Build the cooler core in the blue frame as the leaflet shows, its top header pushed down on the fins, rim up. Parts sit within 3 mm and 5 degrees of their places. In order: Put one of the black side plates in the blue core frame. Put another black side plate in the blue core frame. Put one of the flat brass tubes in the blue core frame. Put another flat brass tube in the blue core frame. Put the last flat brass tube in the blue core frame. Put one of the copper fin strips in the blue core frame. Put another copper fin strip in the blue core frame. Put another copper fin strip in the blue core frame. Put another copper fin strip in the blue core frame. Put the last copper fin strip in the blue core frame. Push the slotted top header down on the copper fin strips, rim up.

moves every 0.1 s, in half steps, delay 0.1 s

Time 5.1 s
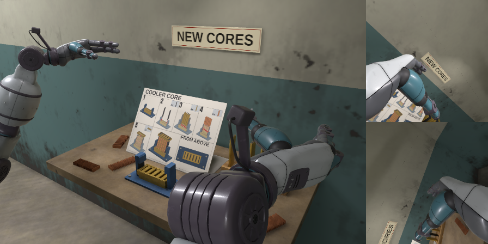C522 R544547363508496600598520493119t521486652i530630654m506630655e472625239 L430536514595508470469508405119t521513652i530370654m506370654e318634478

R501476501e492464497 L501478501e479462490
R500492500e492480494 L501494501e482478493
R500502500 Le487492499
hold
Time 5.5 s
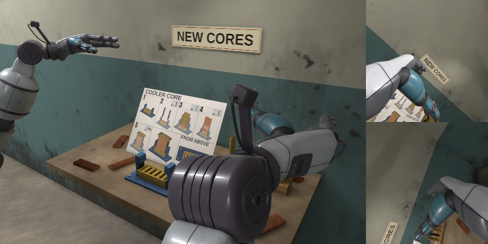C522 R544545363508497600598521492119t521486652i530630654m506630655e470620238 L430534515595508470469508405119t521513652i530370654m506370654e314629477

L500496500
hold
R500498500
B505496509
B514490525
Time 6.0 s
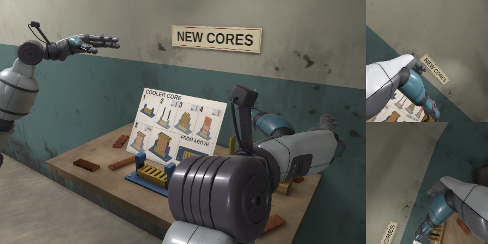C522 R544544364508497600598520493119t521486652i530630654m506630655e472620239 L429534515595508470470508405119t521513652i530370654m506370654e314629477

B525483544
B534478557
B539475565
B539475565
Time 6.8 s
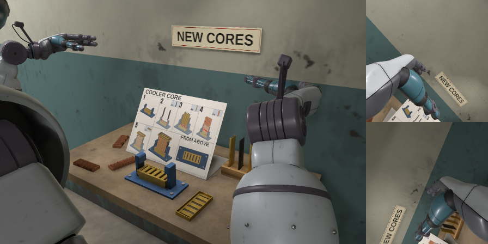C522 R558545421480497598596521520119t521486652i530630654m506630655e522620280 L406534535600508498497508400119t521513652i530370654m506370654e305629465

hold
hold
hold
hold
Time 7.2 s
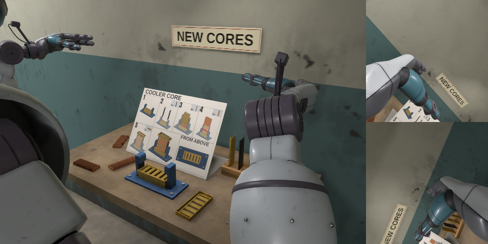C522 R556544420480497598596520520119t521486652i530630654m506630655e521620280 L405533534600508497497508400119t521513652i530370654m506370654e304629465

hold
hold
hold
hold
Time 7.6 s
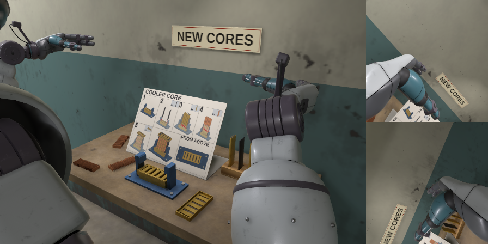C522 R557545420480497598596521520119t521486652i530630654m506630655e521620280 L405534534600508497497508400119t521513652i530370654m506370654e305629465

hold
E499501
E488505
E474511
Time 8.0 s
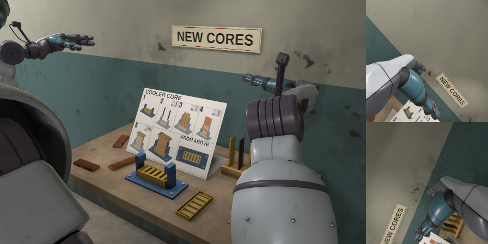C522 R557545420480497598596521520119t521486652i530630654m506630655e521620280 L405534534600508498497508400119t521513652i530370654m506370654e305629465

E467513
hold
hold
hold
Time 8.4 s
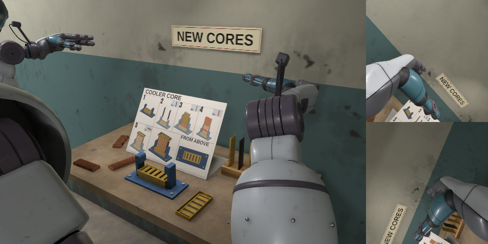C522 R557545420480497598596521520119t521486652i530630654m506630655e521620280 L405534534600508498497508400119t521513652i530370654m506370654e305629465

hold
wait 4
Ri498500500m500488500
Ri495500500m500458491
Ri493500499m501433464
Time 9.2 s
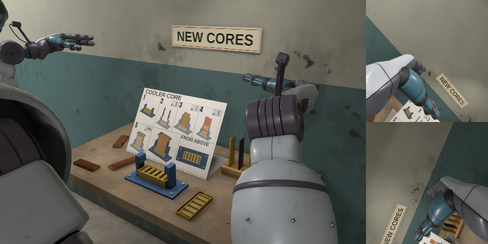C522 R557545420480497598596521520115t521486652i528629654m506615654e521620280 L405534534600508498497508400119t521513652i530370654m506370654e305629465

Ri494500499m503440445
Rm501467454
Rm500491477
Rm501497491
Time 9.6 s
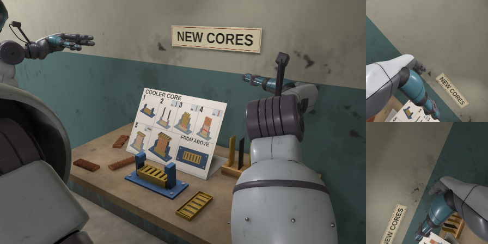C522 R557545420480497598596521520086t521486652i522629653m508555599e521620280 L405534534600508498497508400119t521513652i530370654m506370654e305629465

Rm501499493
hold
hold
hold
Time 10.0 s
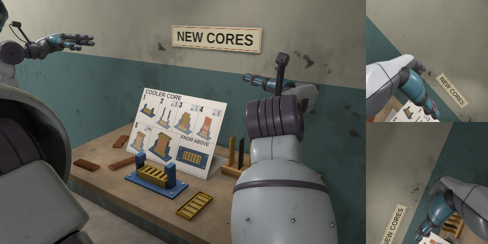C522 R557545420480497598596521520085t521486652i522629653m509554593e521620280 L405534534600508498497508400119t521513652i530370654m506370654e305629465

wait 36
R504504502503494505500t500502501i499490502 L506516498503502508500
R506508505508486511500t500506501i499487502 L512532496506506518500
R511516505512478516500t500509501i500485501 L515546497507512527500
R512522503515476521500t500511501i500488500 L509552496509516533500
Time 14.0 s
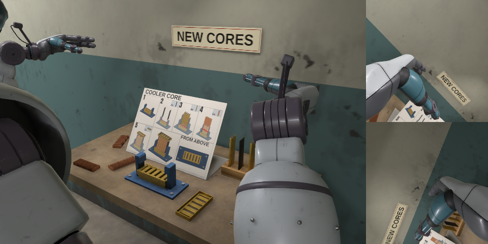C522 R557545421474492596593525527077t522489652i521619654m509554593e520620279 L407538533599516495493510401119t521514652i530370654m506370654e300626465

R514528500519476526500t500511501i500489500 L500546497510520535500
R512532496520478528500i500490500 L493532500510520535500
R511534495521480529500t500504498i500489500 L497528502508520536500
R510538493521482529500t500506499i500494500 L506538501508520536500
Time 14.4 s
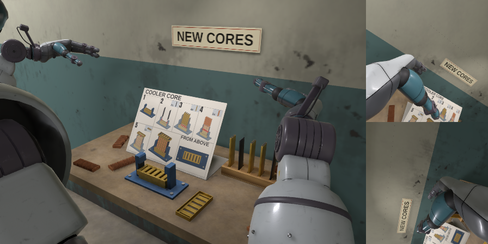C522 R559550420462475589582536545057t522501654i521604654m509554593e515626278 L406548533590540484477513403119t521514652i530370654m506370654e290615469

R510538490520484532500t500509499i500494500e456556524 L510558500508516536500
R510538490519486533500t500510500i500496500e454556528 L512576496510514537500
R507536493517488534500t500511500e457552529 L510588493508514539500e482472506
R508536494517490534500t500502500i500499500 L509592489510514537500
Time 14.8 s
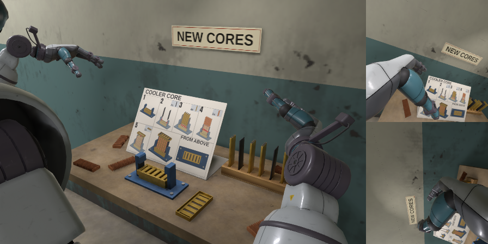C522 R562557418461454580567546559044t522511653i521597654m509554593e506636284 L408561532575562477463511408119t521514652i530370654m506370654e285607471

R507534495517492534500t500509500i501490499m500500499 L510592486510514537500
R508532497516492536500t499500500i500499500m499500500 L510586483510516537500
R506528498516492536500t500504500i500501500m500500501 L510576483509518537500
R507526500516492536500t500502500m500500501 L510566483510516535500
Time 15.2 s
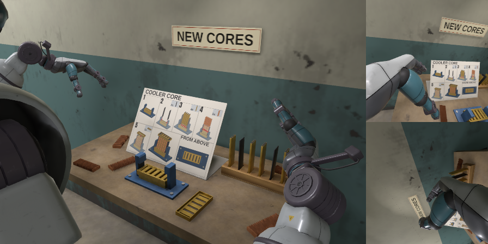C522 R564563416471436571550553568035t521517653i522592654m508554592e498645288 L409581529553581475451505413119t521514652i530370654m506370654e283601473

R508524504514492537500 L508546487510514527500
R507522507514492537500 L505528489508510521500
R507518510514494537500 L501512494504506512500
R507518510512494538500
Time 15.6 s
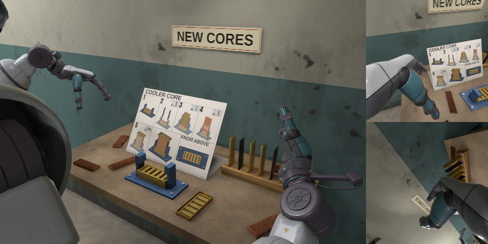C522 R566567417485424563531557576035t521519653i522596654m509554593e492650293 L410590526535590476443500418119t521514652i530370654m506370654e284597476

R508516514511494536500
R509514516512494538500
R510512517512494538500
R510512520512492538500
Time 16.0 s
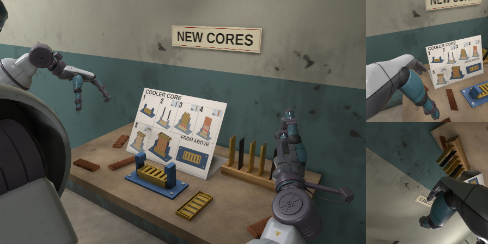C522 R568570419504417556513556582035t521519653i522596654m509554593e490651295 L409590526534591475442500418119t521514652i530370654m506370654e284597476

R509512523511492536500
R509510523510494537500
R509510526509494537500
R508508529511492539500
